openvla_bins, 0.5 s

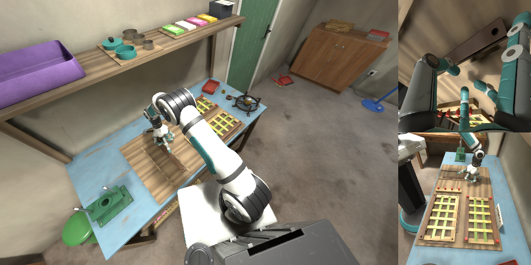R -234 63 977, 16 70 69, 72 -56 41, 38, tips 0 -27 132, 111 -36 131, 16 22 133, -16 22 133, -105 -34 136. Base. Camera 880, 0 -58 -81

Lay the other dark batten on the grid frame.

133 141 123 128 129 127 62 128 128 128 128 128 128 128 128 128 128 128 128 128 128 128 128 128 128
